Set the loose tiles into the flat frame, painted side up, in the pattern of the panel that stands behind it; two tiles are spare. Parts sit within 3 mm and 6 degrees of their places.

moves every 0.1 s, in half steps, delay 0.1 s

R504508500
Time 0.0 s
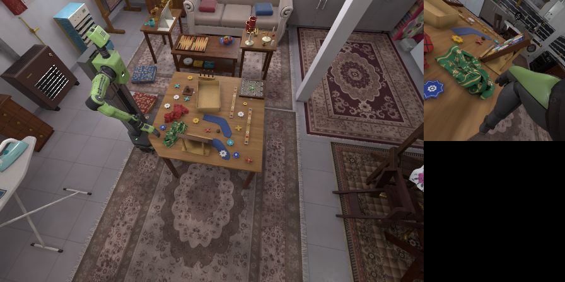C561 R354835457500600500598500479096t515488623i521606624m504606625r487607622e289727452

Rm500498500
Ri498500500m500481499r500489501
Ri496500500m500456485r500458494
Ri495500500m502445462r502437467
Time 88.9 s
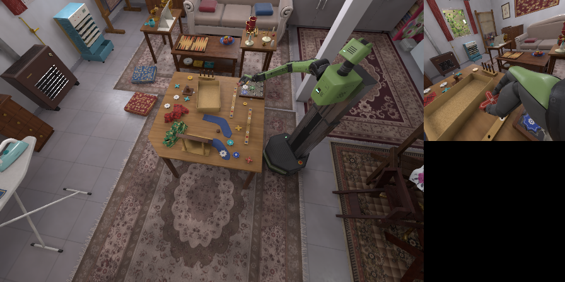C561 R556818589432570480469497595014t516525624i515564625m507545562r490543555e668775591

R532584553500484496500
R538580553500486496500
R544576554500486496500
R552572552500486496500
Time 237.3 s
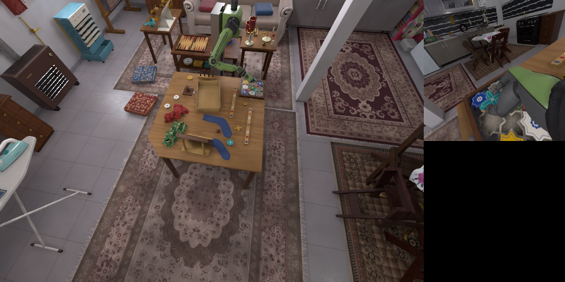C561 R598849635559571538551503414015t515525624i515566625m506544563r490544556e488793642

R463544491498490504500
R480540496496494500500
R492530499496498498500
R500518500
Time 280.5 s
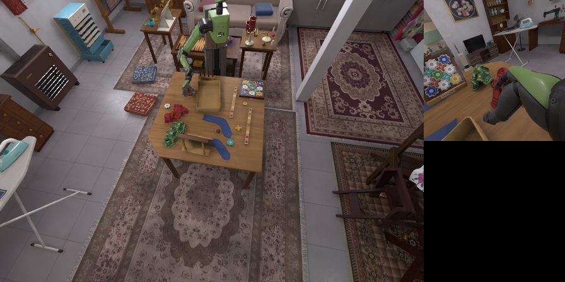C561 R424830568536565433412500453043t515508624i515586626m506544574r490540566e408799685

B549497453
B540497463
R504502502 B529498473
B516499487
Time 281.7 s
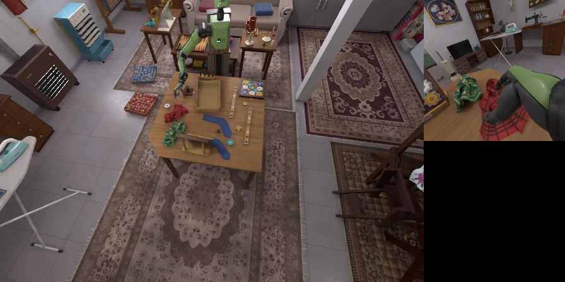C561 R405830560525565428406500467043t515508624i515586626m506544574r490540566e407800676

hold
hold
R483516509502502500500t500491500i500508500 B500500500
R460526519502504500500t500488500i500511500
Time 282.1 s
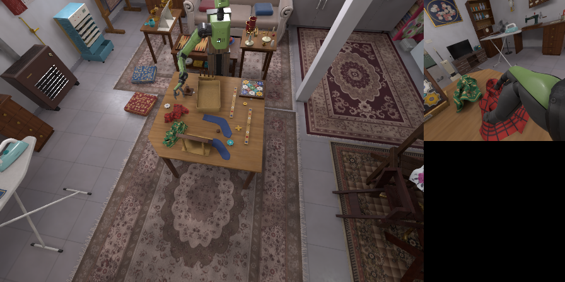C561 R403831560525565428406500467045t515506624i515588626m506544574r490540566e406799676

R437536531504506500500
R421542538504508500500
R413542541504510500500i500501500
R410542543506510500500
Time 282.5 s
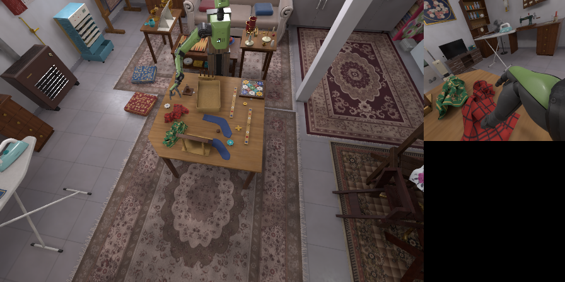C561 R389838566522567429404501472060t515496624i515598626m506544574r490540566e401794680

R410544543506508502500
R413548539506508502500
R419552532504510502500
R430556523504510502500
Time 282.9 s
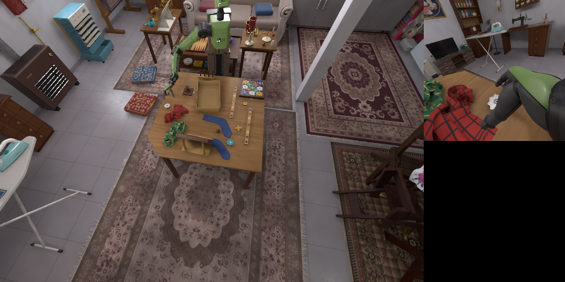C561 R370847575516570430403500478060t515496624i515598626m506544574r490540566e397789682

R455552509504508502500
R478544498
R494526494
R500510496500502500500
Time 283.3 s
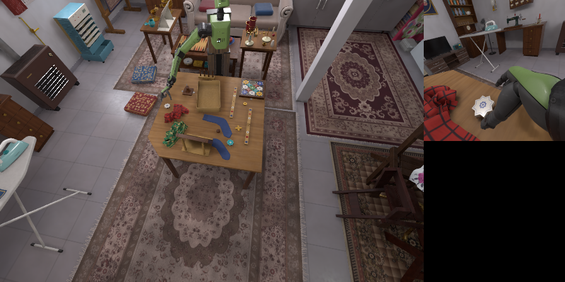C561 R361857576513571431402500482060t515496624i515598626m506544574r490540566e402795677

R500502500
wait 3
R502502500
hold
hold
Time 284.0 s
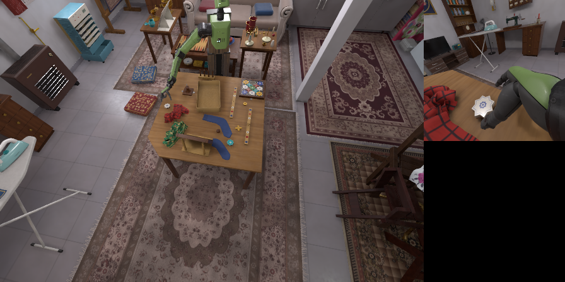C561 R361857576512571431402500483060t515496624i515598626m506544574r490540566e402795677

hold
R504512480t500505500i500496500
R507522462500500502500
R507534456t500505500i500496500
R507538460t500505500i500497500
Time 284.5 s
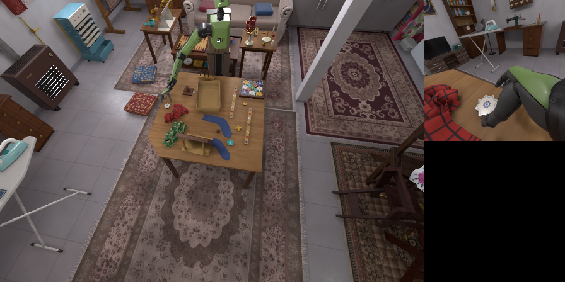C561 R362860571512571431402499483054t515500624i515594626m506544574r490540566e405798673

R506536474t500505500i500496500
R503530490t500505500
R500520498500500500500t500505500i500497500
R500512500t500504500i500497500
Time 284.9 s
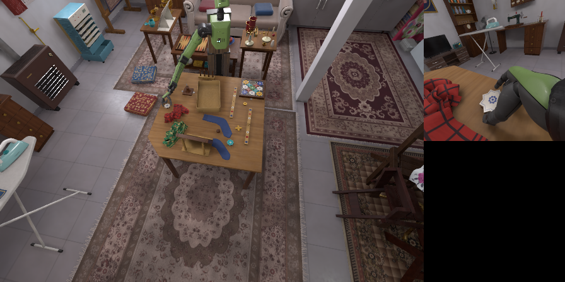C561 R363867567512571431402500482046t515506624i515590626m506544574r490540566e412802663

Rt500504500i500497500
Rt500504500i500497500
Rt500504500i500497500
Rt500504500i500496500
hold
Rt500503500i500496500
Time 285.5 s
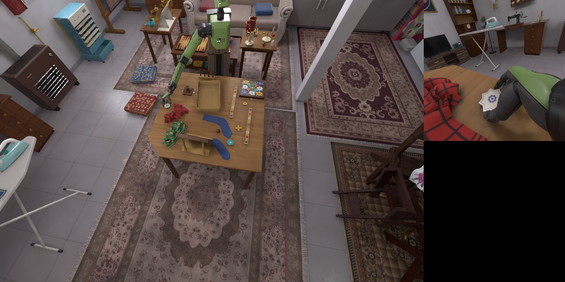C561 R363867567512571431402500482038t515512624i515585626m506544574r490540566e412802662

Rt500498500i500496500
Rt500499500i499500500
Rt500507499i500494499m500500499r500500499
Rt501514499i501488499m500500497r500500497
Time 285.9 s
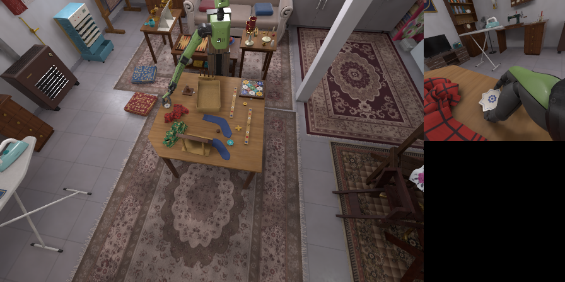C561 R363867567512571431402500482037t515511624i515582626m506544574r490540566e412802662

Rt501518498i502483498
Rm500500497r500500497
R502502500t501519497i501482497m500500497r500500497
R502492500m500500497
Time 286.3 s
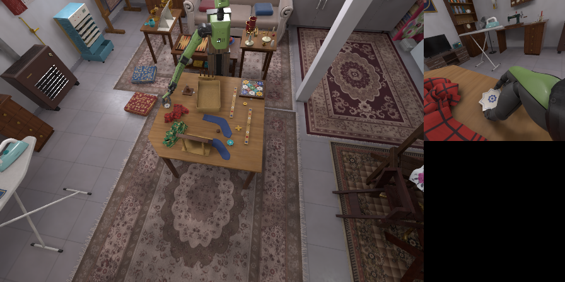C561 R363867567512571431402500482032t515515624i516580625m506544571r490540563e412802662

R500480498m500500497r500500497
R493460491498504502500m500500497
R487442481496506502500m500500497r500501497
R500428468494508502500
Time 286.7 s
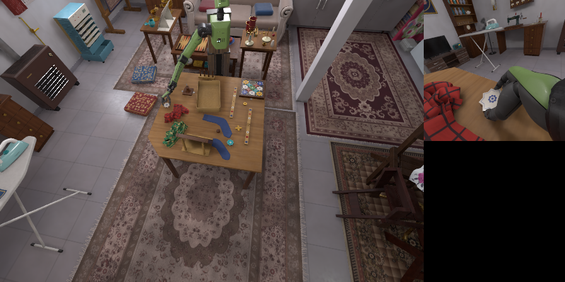C561 R361860565510571430401499484032t515515624i515580625m506544567r490540559e409799665

R521422460496510500500m500500497r500501498
R549432458498510496500
R573444461500508494500m500501498r500501499
R587454471500502494500
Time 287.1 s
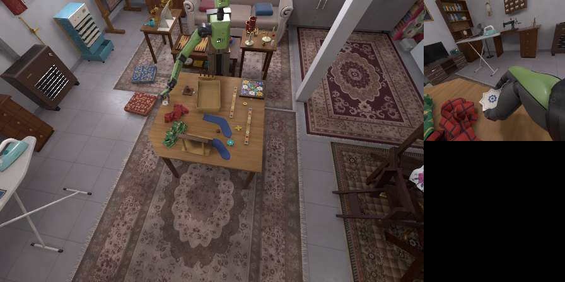C561 R365846558507569428400499490032t515515624i515580625m506544564r490542557e407798664

R590452483498496496500
R587448497494490500500
R584442508492484503500
R583444518490478505500
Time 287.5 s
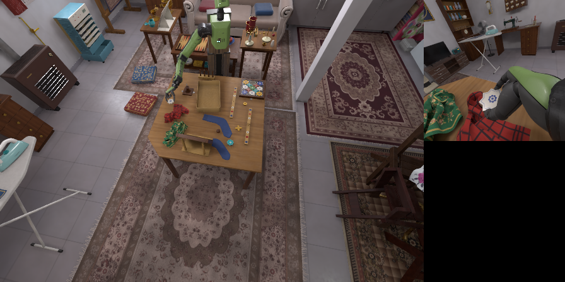C561 R385832554511567427401502487032t515515624i515580625m506545563r490542556e407798668

R583450522490476505500
R577466522496484502500
R567486517500492498500
R543498509
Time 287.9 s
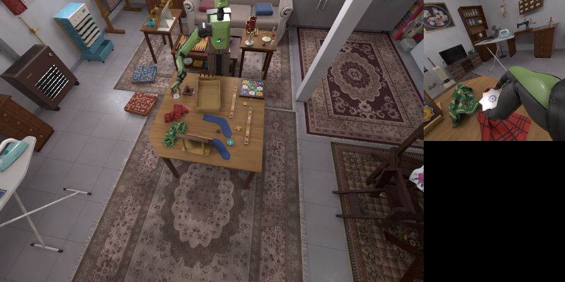C561 R400822558518564426403498475032t515515624i515579625m506545563r490542556e404796674

hold
hold
hold
hold
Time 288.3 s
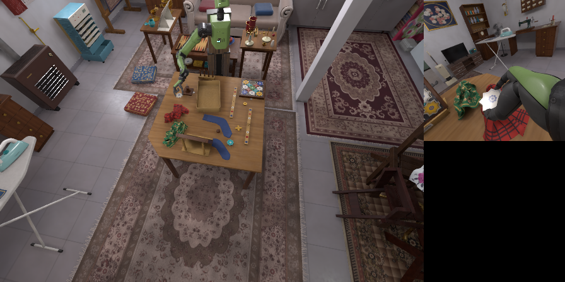C561 R405821560520565426404500474032t515515624i515579625m506545563r490542556e405797674

hold
R506506500
hold
R504506500500500500500
hold
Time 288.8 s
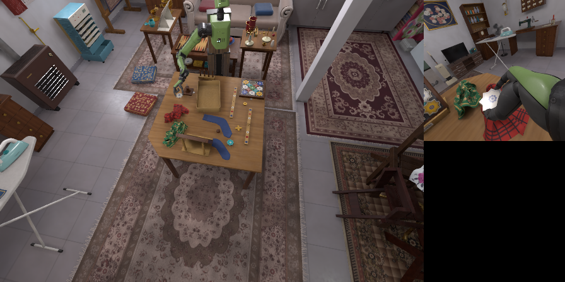C561 R405822559520565426404500473032t515515624i515579625m506545563r490542556e405798674

hold
hold
B498500503
B491500510
B481500521
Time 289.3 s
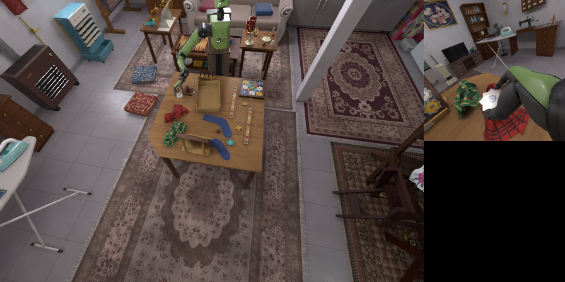C561 R407822559521565427404500472032t515515624i515579625m506545563r490542556e405798674

R506502504t500518497r500501499 B471499533
B463499543
R506502502 B455498552
B448497560
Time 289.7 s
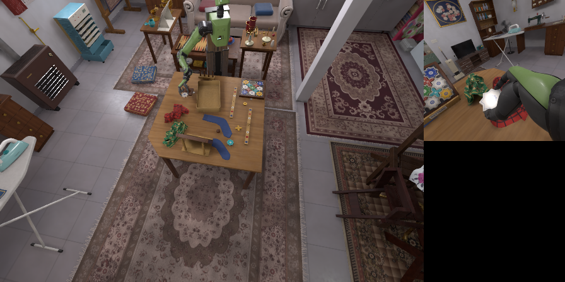C561 R423822563530565430408500461032t514515624i515580625m506545563r490543555e408798677

B441496567
B436496571
R504502504 B433496575
B431495579
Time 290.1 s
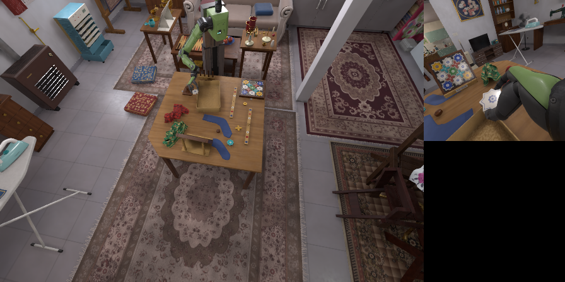C561 R450822575544565438419500442032t514515624i515579625m506545563r490543555e411798683

B431495580
B432495578
B434495575
B438495571
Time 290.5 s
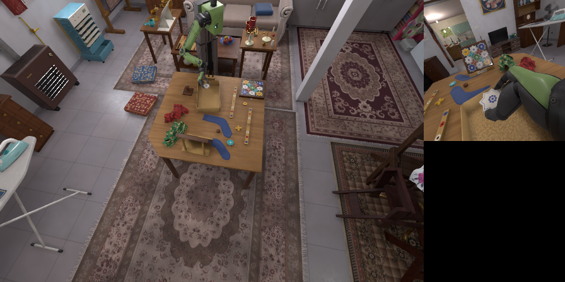C561 R473822592556565448432500426032t514515624i515579625m506545563r490543555e412798688

B443496564
R502506500 B450497556
B457497548
R500506500 B466498539
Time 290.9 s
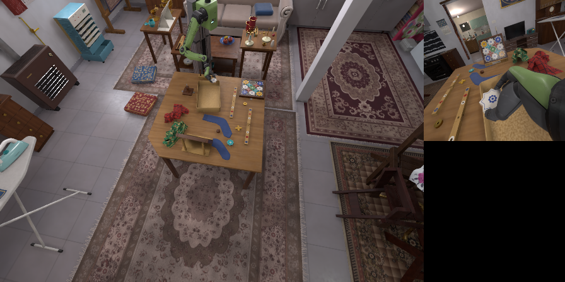C561 R492821613566565461449500414032t514515624i515579625m506545563r490543555e413798695

B474498527
R502508500 B484499516
R500508500 B495499508
B509499512
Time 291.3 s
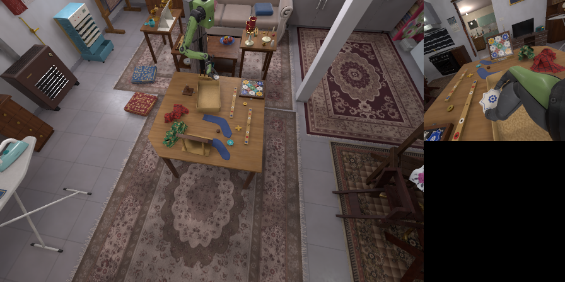C561 R495821620568564465454500411032t514515624i515579625m506545563r490543555e412798697

B526500530
R512508501 B540501550
B546502558
B541502552
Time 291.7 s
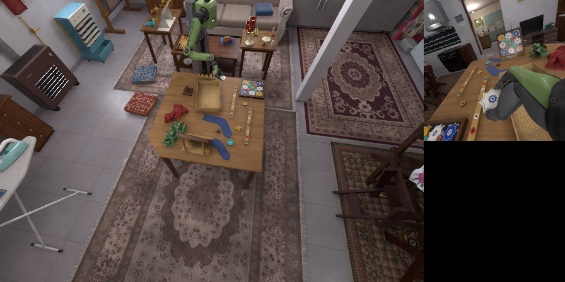C561 R525822615571565472463500407032t514515624i515580625m506545563r490543555e433798684

B529501538
hold
R487498507
R490500505
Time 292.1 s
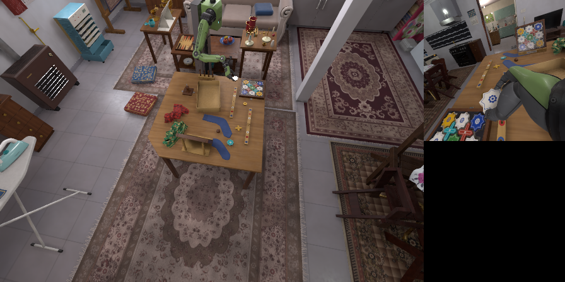C561 R543822616573565477470500405032t514515624i515579625m506545563r490543555e447798678

hold
hold
hold
Rt502518497
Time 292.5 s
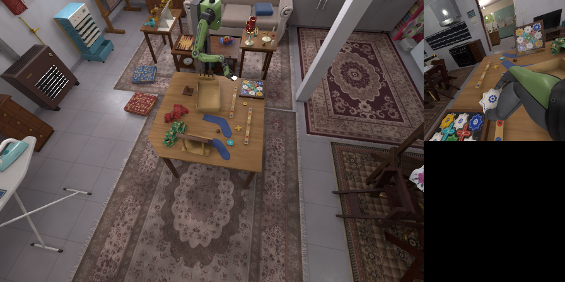C561 R542822615573565477470500405032t514515624i515580625m506545563r490543555e445798678

hold
hold
hold
R521516512502496502500
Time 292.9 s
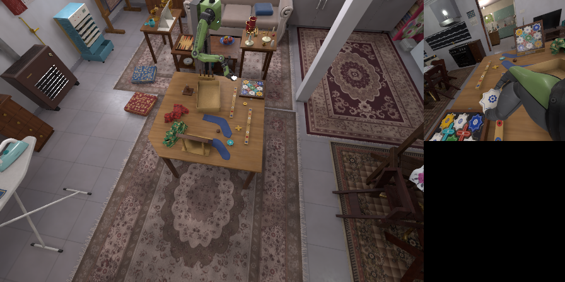C561 R541822615573565477469500405032t515515624i515580625m506545563r490543555e445798678

R542528521504494502500
R568538531506490504500
R583544538506484504500
R593546543506482504500
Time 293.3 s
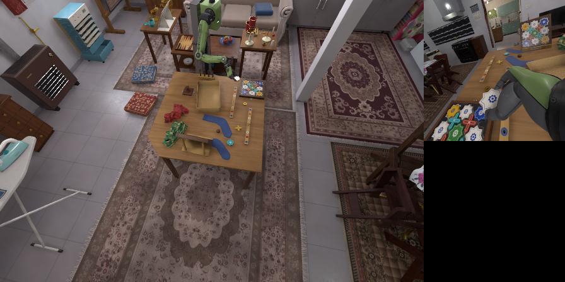C561 R552827620572567483475502403032t515515624i515580625m506545563r490543555e454805683

R591546543504480504500
R593546543502478502500
R593546543502478502500
R593546541500478502500
